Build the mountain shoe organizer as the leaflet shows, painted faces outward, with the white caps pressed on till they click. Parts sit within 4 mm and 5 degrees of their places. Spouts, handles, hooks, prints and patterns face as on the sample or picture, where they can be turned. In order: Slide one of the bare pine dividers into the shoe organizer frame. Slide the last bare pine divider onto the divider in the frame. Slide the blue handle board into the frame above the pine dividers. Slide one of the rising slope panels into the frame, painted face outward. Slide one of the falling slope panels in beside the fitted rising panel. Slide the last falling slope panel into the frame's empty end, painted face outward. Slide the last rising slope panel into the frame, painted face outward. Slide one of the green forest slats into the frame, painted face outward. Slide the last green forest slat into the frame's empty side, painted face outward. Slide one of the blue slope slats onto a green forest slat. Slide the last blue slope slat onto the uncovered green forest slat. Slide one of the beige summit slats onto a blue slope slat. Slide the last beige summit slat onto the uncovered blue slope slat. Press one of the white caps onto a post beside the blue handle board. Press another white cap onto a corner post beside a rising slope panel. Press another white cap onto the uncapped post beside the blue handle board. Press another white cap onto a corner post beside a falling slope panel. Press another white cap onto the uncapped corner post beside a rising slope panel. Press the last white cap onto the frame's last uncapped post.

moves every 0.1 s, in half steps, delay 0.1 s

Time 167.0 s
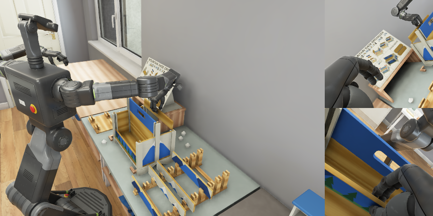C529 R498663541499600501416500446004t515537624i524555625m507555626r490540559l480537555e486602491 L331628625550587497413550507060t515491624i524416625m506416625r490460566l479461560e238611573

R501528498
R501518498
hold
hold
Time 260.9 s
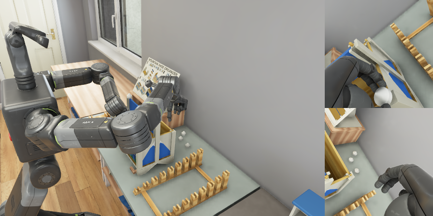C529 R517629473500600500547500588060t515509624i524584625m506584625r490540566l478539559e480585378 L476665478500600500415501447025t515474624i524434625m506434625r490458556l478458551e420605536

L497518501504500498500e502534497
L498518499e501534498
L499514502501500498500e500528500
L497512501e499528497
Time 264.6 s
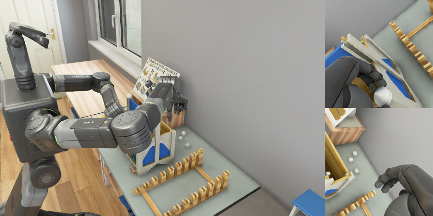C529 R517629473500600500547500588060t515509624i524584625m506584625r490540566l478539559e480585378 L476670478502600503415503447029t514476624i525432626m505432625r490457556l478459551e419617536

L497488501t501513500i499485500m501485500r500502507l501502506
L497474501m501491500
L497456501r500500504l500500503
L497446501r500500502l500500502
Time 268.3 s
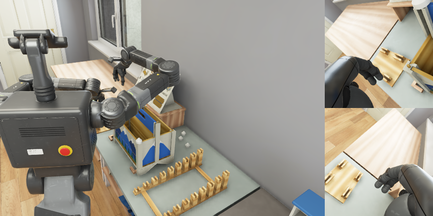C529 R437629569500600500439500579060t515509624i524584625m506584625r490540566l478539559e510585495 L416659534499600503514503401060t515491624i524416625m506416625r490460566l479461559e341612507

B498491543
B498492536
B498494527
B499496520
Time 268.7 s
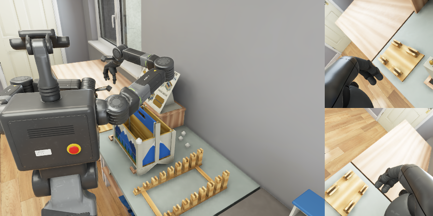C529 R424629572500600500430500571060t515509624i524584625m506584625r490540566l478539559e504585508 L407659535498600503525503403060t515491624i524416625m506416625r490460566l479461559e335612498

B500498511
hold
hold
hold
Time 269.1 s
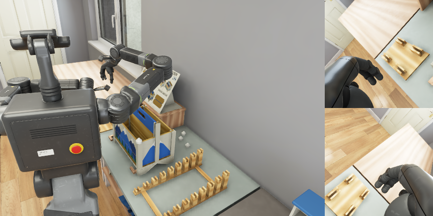C529 R420629573500600500428500569060t515509624i524584625m506584625r490540566l478539559e502585512 L405659535498600503528503404060t515491624i524416625m506416625r490460566l479461559e334612496

hold
R508500495500502500500
R519504495500504500500
R541512494500508500500
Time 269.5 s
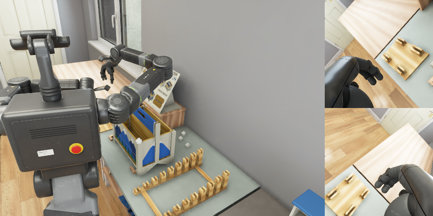C529 R422629572500600500428500570060t515509624i524584625m506584625r490540566l478539559e503586512 L405659535498600503528503404060t515491624i524416625m506416625r490460566l479461559e334612496

R560518494500512500500
R578524490500514500500
R591526489500516500500
R586526488500516500500
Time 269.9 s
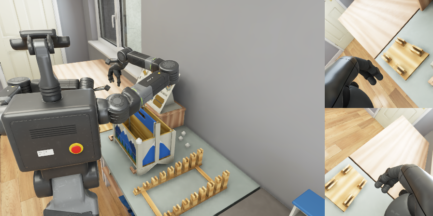C529 R434633572500600500434500575060t515509624i524584625m506584625r490540566l478539559e510589507 L405659535498600503528503404060t515491624i524416625m506416625r490460566l479461559e334612496

R573522490501514498500e543518458
R551514493501510498500
R531506495500506500500
R514502497
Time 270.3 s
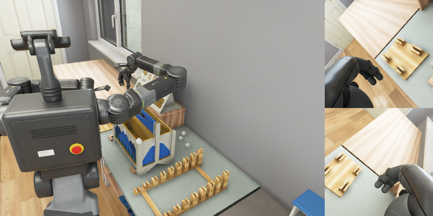C529 R447637570500600500441500580060t515509624i524584625m506584625r490540566l478539559e519593499 L405659535498600503528503404060t515491624i524416625m506416625r490460566l479461559e334612496

hold
R499498497
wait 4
R495496497
hold
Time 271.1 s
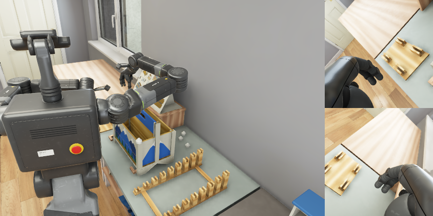C529 R449638570500600500441500581060t515509624i524584625m506584625r490540566l478539559e520594498 L405659535498600503528503404060t515491624i524416625m506416625r490460566l479461559e334612496

hold
R498498496
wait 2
R509504496501504498500
R525512494501506498500
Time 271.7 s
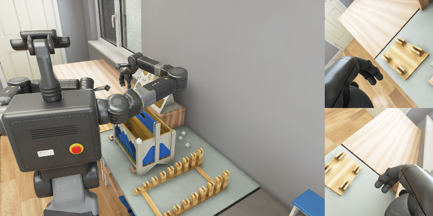C529 R448638570500600500441500581060t515509624i524584625m506584625r490540566l478539559e520594498 L405659535498600503528503404060t515491624i524416625m506416625r490460566l479461559e334612496

R552528491500510500500
R576540489500514500500
R596550487500518500500
R604556485500520500500
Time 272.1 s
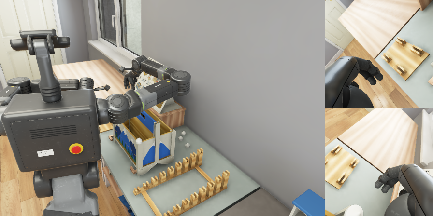C529 R457643569500600500446500584060t515509624i524584625m506584625r490540566l478539559e525598493 L405659535498600503528503404060t515491624i524416625m506416625r490460566l479461559e334612496

R607558484500520500500
R607558484500520500500
R607558484501520498500 L497498498
R606558486501520498500
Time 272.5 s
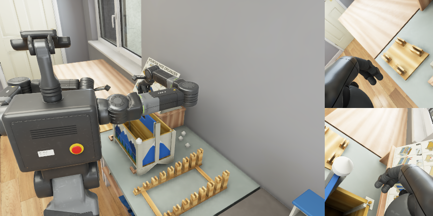C529 R478654567499600500458500591060t515509624i524584625m506584625r490540566l478539559e532606480 L405659535498600503528503404060t515491624i524416625m506416625r490460566l479461559e334612496

R608558487501520498500
R606558486500520500500
R606560486500520500500
R601566486500520500500
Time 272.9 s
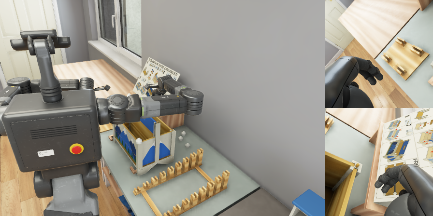C529 R499666565500600500470500595060t515509624i524584625m506584625r490540566l478539559e536610470 L405659535498600503528503404060t515491624i524416625m506416625r490460566l479461559e334612496

R589578488501518498500e502510480
R576590489501516498500e499510495
R568598491501514498500e499500513
R568600491500512500500e494492526
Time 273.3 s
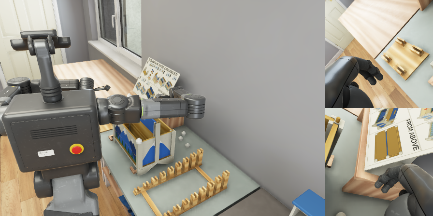C529 R517681563500600500482500598060t515509624i524584625m506584625r490540566l478539559e537612465 L405659534498600503528503404060t515491624i524416625m506416625r490460566l479461559e334612496

R566604490498512499500e489490542
R565598492501512498500
R558590493501512498500
R553580492501512498500e480516549 Le505500499
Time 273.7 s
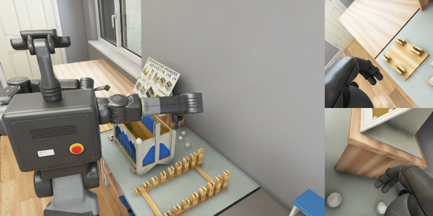C529 R530702561500600499490501600060t515509624i524584625m506584625r490540566l478539559e535611472 L405659535498600503528503404060t515491624i524416625m506416625r490460566l479461559e334612496

R541560494501510498500e482522538
R527542493e487526522
R514518497e493516512
R502506497500502500500e497510505
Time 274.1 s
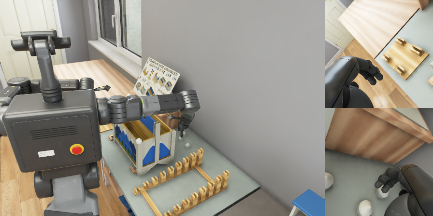C529 R539715560500600500496500600060t515509624i524584625m506584625r490540566l478539559e532614480 L405659535498600503528503404060t515491624i524416625m506416625r490460566l479461559e334612496

hold
R494496499
hold
hold
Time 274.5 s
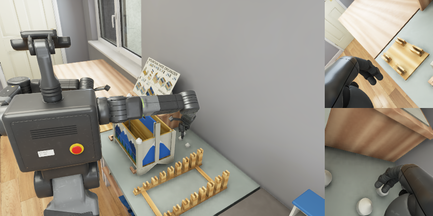C529 R540716560500600500497500600060t515509624i524584625m506584625r490540566l478539559e532615480 L405659535498600503528503404060t515491624i524416625m506416625r490460566l479461559e334612496

R497508498t500504500i500496500m501497500
R496522500t500510500i500490500m501491500
R496534500t500512500i500488500m500489500
R496534500t500511500i500488500m500489500
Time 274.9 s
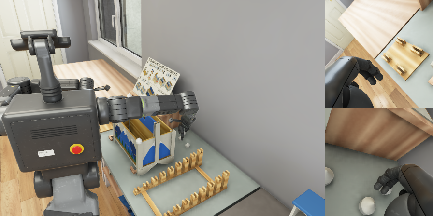C529 R540720560500600500497500600048t515515624i524578625m507578625r490540566l478539559e532616481 L405659535498600503528503404060t515491624i524416625m506416625r490460566l479461559e334612496

R497526498t500510500i500493500m500490500
R497518498t500502500i500496500m500496500e496528500
R498508499t500503500i500497500m500497500
Rt500500499i499500500m499500500
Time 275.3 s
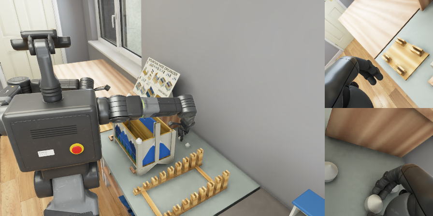C529 R540725560500600500497500600029t515524624i524569625m506568625r490540566l478539559e530621483 L405659535498600503528503404060t515491624i524416625m506416625r490460566l479461559e334611496

Rt500505499i499498500m500498500r500501498l501500499
R497498498500498500500t500507498i499497499m500497499r500500497l501500497
hold
Rt501507499i500496499m500496499r500500497l501500497
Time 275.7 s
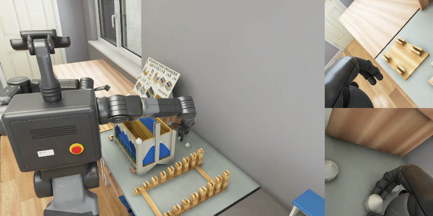C529 R540726560500600500497500600026t515526624i523568625m506567625r490540564l479539557e530623482 L405659535498600503528503404060t515491624i524416625m506416625r490460566l479461559e334611496

Rt500506499r500500497
Rl500500498
Rr500500497l500500498
Rl500501498
hold
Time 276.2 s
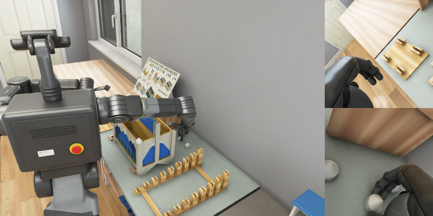C529 R540726560500600500496500600026t515527624i524568625m506567625r490540560l479539554e530623482 L405659535498600503528503404060t515491624i524416625m506416625r490460566l479461559e334611496

R498498499r500501498l500501498
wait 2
R498486499t501506499r500501499l500501499
R497470498
R497440498
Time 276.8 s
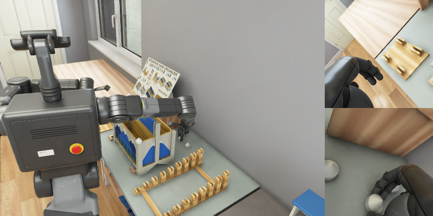C529 R540725560500600500496500600026t515526624i524567625m506567625r490541557l478541551e530622482 L405659535498600503528503404060t515491624i524416625m506416625r490460566l479461559e334611496

R492418490500496500500t501507499r500501499
R481402470500484500500
R468402448500474500500
R461402437500466500500m500496499r499501499
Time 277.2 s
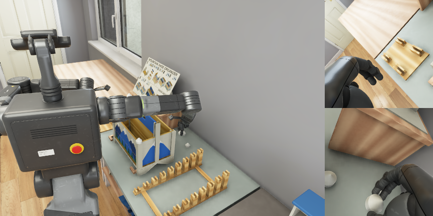C529 R538710557500600500490500600026t516526624i524567625m506566625r490542556l478541551e534613476 L405659535498600503528503404060t515491624i524416625m506416625r490460566l479461559e334611496

R457404435500464500500e517442420
R456404432500462500500
R456406432500462500500
R455406434499462502500
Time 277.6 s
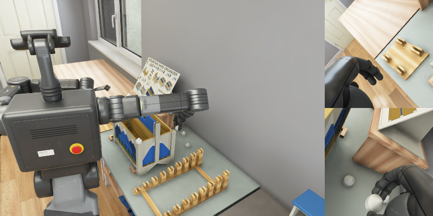C529 R531692544501600500467500595026t516526624i524567625m506566625r490543556l478541551e538601460 L405659534498600503528503404060t515491624i524416625m506416625r490460566l479461559e334611496

R457408435499462502500
R456406432499462502500
R457408435499462502500
R455410431499462502500
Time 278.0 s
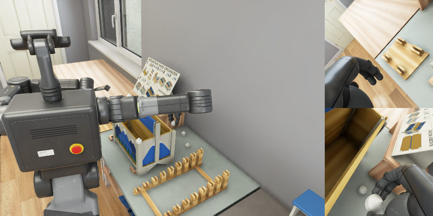C529 R523675532501600500445500584026t516526624i524567625m506566625r490543556l478541551e538594445 L405659534498600503528503404060t515491624i524416625m506416625r490460566l479461559e334611496

R455416431499460502500
R452420428500458500500
R452426428500458500500
R453430426499458502500
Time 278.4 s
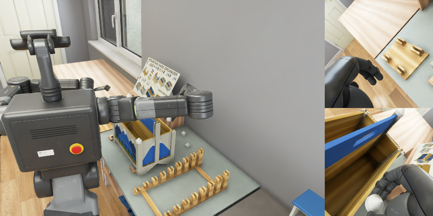C529 R515659518501600501426500567026t516526624i524567625m506566625r490543556l478541551e536591431 L405659534498600503528503404060t515491624i524416625m506416625r490460566l479461559e334611496

R452430428499458502500
R452432428499456502500
R452436428499456502500
R456454432499460502500
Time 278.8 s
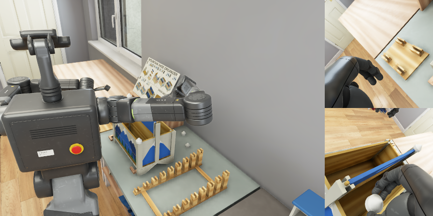C529 R506647504501600501410500544026t516526624i524567625m506566625r490543556l478541551e533590421 L405659534498600503528503404060t515491624i524416625m506416625r490460566l479461559e334611496

R460474442499466502500
R470492457499474502500
R479500473499482502500
R488504488
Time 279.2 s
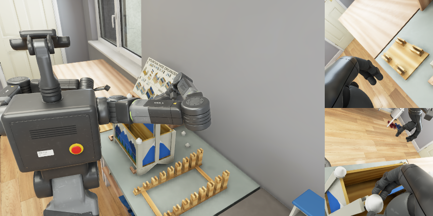C529 R500643493500600501403500525026t516526624i524567625m506566625r490543556l478541551e531590415 L405659534498600503528503404060t515491624i524416625m506416625r490460566l479461559e334611496

hold
hold
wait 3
R498498503
R497498505
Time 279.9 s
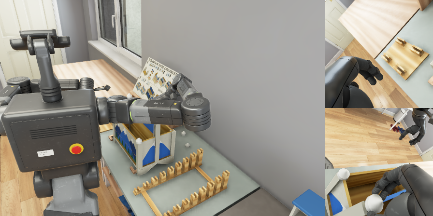C529 R499643492500600500403500523026t516526624i524567625m506566625r490543556l478541551e531590414 L405659534498600503528503404060t515491624i524416625m506416625r490460566l479461559e334611496

hold
hold
hold
R496506500502500501500
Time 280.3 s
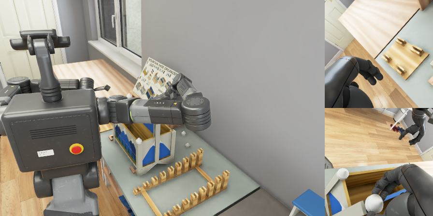C529 R499643493500600500403500523026t516526624i524567625m506566625r490543556l478541551e531590415 L405659534498600503528503404060t515491624i524416625m506416625r490460566l479461559e334611496

R495512501503500502500
R495518501
R497516501502500501500
R497516501
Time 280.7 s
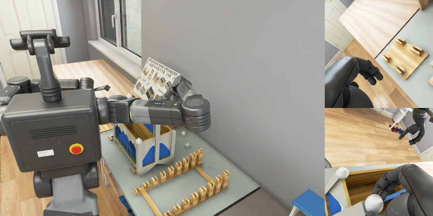C529 R499646493499600502403498523026t516526624i524567625m506566625r490543556l478541551e531591414 L405659534498600503528503404060t515491624i524416625m506416625r490460566l479461559e334611496

R497512501
hold
hold
hold
